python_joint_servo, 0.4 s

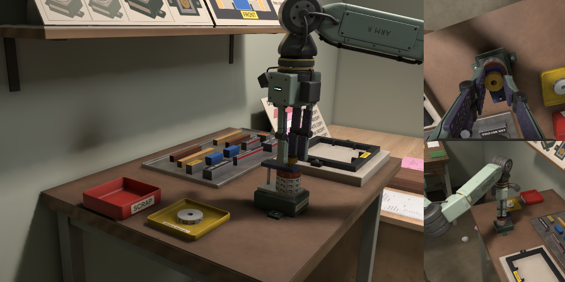R joints 80 106 -71 112 -68 101 50, 619 -149 117, 0 0 -100, 24 97 0, 27. Torso joints 554. Camera 260 530 348, 60 -75 -27, -78 -63 1
arm.servo_j([1.397, 1.843, -1.238, 1.952, -1.185, 1.765, 0.877])
arm.gripper.move(0.027)
torso.move(0.554)

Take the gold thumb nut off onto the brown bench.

arm.servo_j([1.395, 1.841, -1.238, 1.953, -1.188, 1.767, -0.025])
arm.gripper.move(0.000)
torso.move(0.555)
